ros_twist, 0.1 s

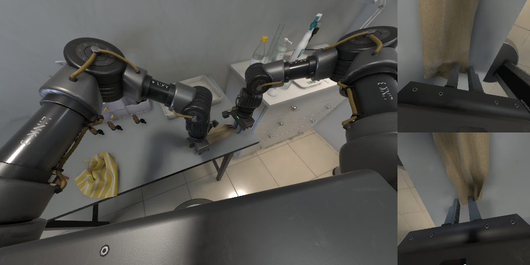R 474 -279 13, 1 0 -100, 97 24 1, 20. L 396 -64 13, 1 0 -100, -97 -24 -1, 20. Base. Head -11 55. Camera 120 -14 562, 56 -11 -82, -19 -98 0

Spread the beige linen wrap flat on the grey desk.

right_twist: {linear: {x: 0.011, y: 0.003, z: -0.004}, angular: {x: 0.01, y: 0.04, z: 0.00}}
right_gripper: {position: 0.015}
left_twist: {linear: {x: 0.013, y: 0.002, z: -0.002}, angular: {x: 0.00, y: 0.00, z: 0.00}}
left_gripper: {position: 0.015}
cmd_vel: {linear: {x: 0.000, y: 0.000}, angular: {z: 0.00}}
head: {pan: 0.00, tilt: 0.00}
